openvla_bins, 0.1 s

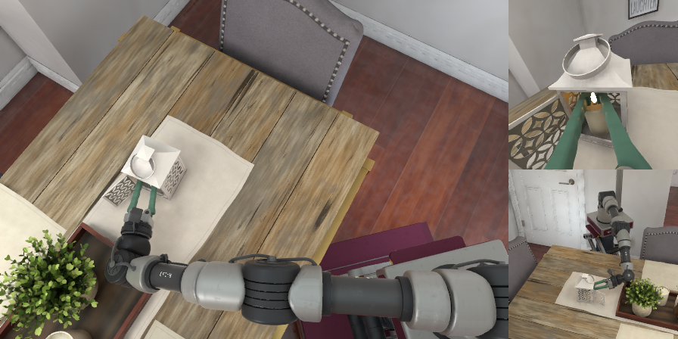R -261 -7 956, 5 -87 49, 100 4 -3, 4. Camera 978, -1 -35 -94

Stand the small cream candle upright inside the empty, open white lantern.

128 128 129 128 128 128 9
